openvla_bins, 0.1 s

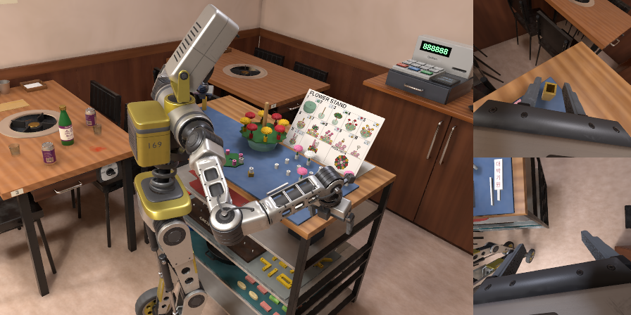R 282 190 1260, 19 62 76, 79 36 -49, 110. L -177 -347 2349, 3 17 99, 99 11 -5, 43. Base. Camera 1000, 7 -86 -51

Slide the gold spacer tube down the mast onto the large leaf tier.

128 128 128 128 128 128 255 128 132 130 128 128 128 99 128 128 128
